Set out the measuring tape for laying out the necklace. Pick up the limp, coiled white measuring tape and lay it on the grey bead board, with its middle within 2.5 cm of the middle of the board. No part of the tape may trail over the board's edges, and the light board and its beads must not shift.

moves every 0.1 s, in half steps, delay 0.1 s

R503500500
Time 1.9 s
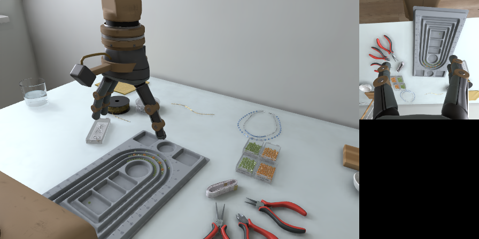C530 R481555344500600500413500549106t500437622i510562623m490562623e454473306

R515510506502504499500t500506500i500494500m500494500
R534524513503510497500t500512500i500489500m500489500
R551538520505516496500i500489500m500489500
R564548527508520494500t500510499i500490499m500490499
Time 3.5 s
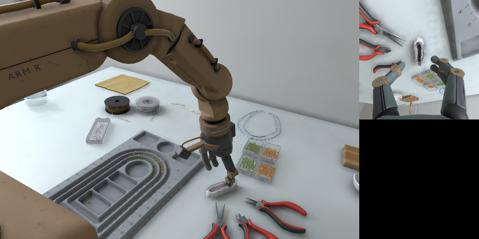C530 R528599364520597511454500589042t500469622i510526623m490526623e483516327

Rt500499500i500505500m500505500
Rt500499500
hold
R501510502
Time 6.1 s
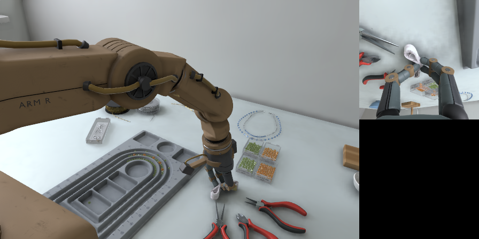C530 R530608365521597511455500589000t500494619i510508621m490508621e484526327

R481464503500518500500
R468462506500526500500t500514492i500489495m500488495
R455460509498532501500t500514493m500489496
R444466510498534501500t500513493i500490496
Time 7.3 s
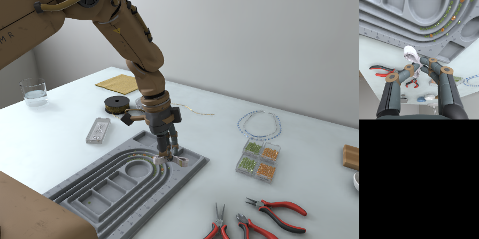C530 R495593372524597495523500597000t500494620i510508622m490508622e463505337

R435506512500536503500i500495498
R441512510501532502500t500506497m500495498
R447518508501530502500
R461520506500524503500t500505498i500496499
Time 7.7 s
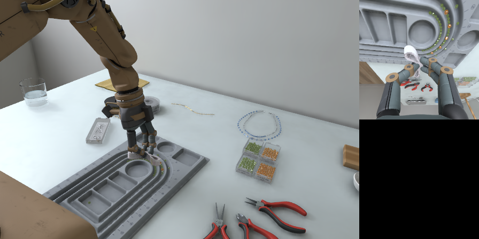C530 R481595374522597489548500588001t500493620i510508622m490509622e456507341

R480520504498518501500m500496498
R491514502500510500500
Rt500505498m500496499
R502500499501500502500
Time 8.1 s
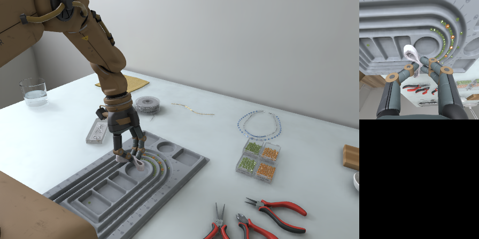C530 R476599375520597486558500582001t500493621i510508622m490509622e455511342

R502500499t500504499i500497499
Rm500497499
Rt500503499
Ri500498499m500498499
R502506499t500502500i500498500
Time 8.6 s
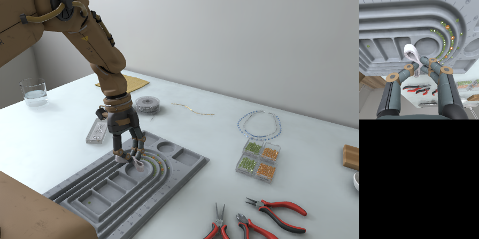C530 R476599375519597486558500582001t500493621i510509622m490509623e455511342

R501518502t500501500i500499500m500499500
R501526502
R501528502
R502524499t500501500i500499500
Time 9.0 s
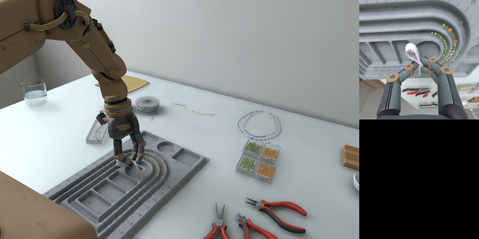C530 R476604375519597486558500582002t500492622i510509623m490509623e455515343

R502516499m500499500
R502508499
Rt500501500
hold
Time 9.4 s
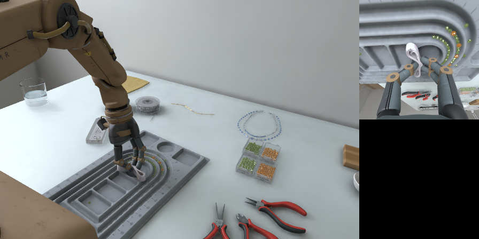C530 R476606375519597486558500582003t500492622i510509623m490509623e455517343

hold
hold
hold
R503500500
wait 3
R502496499t500498500i500501500m500501500
R502494499t500490500i500509500m500509500
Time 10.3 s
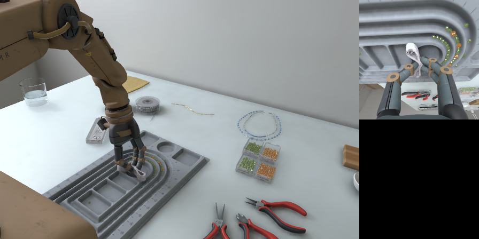C530 R476606375519597486557500582003t500492622i510509623m490509623e455516343

R502490499t500482500i500516500m500516500
R500486500t500481500i500517500m500517500
R498478501
R495470504
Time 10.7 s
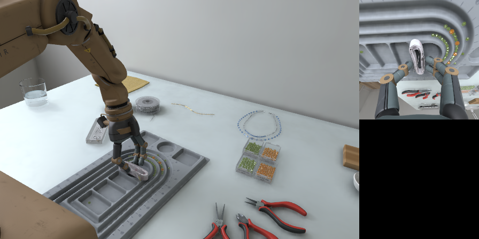C530 R476603375519597486557500582034t500475623i510523623m490523623e455514343

R491456508
R486442509
R486430509
R486426509
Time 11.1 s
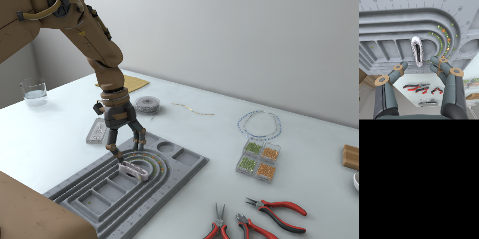C530 R473592377520597487557500582042t500471623i510528623m490528623e453506341

R488436507
R492452506
R497476503
R500494500
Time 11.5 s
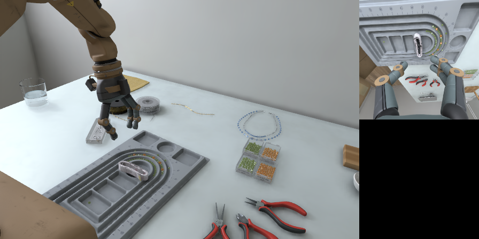C530 R471579379519597487557500582043t500471623i510528623m490528623e451501339

hold
R503500500
hold
hold
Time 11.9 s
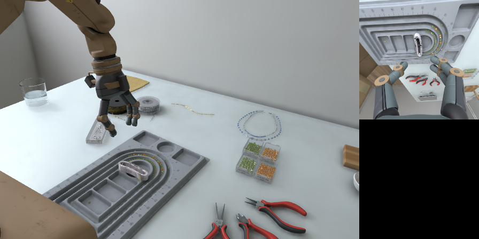C530 R471579379519597486557500582043t500471623i510528623m490528623e451501339

hold
hold
hold
hold
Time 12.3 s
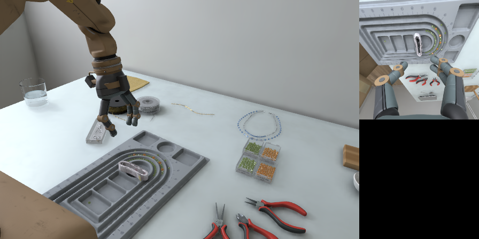C530 R471579379519597486557500582043t500471623i510528623m490528623e451501339

hold
hold
hold
hold
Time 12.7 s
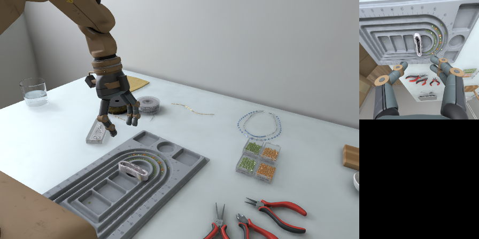C530 R471579379519597486557500582043t500471623i510528623m490528623e451501339

done
